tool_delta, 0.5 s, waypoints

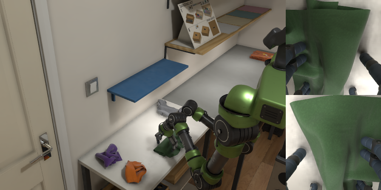R 209 1077 1367, -4 100 -8, 80 -2 -59, 91, tips 0 -55 145, 12 53 147, -12 53 147. L 147 1076 1286, 6 100 6, -80 1 60, 90, tips 0 54 146, 12 -53 146, -12 -53 147. Camera 1093, 1 50 87, 100 -1 0

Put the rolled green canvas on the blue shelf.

R501555502501500500505t500498501i500503500m500503500 L500444501500500500506t500503500i500497500m500498500
